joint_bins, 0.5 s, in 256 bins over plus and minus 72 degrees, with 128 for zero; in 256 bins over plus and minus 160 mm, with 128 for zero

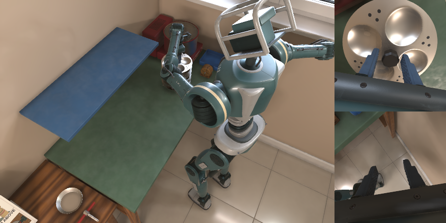R joints 99 125 -136 132 -132 47 29, 226 -443 98, 35 -4 -94, -13 -99 -1, 51. L joints 71 -15 -61 47 54 -100 125, 516 -102 211, -2 -1 -100, -94 33 1, 44. Torso joints 470. Base. Camera -276 743 1242, 43 -41 -80, -70 -72 0

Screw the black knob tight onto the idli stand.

128 128 128 128 128 128 128 118 128 127 129 127 127 127 137 63 128 128 128 128
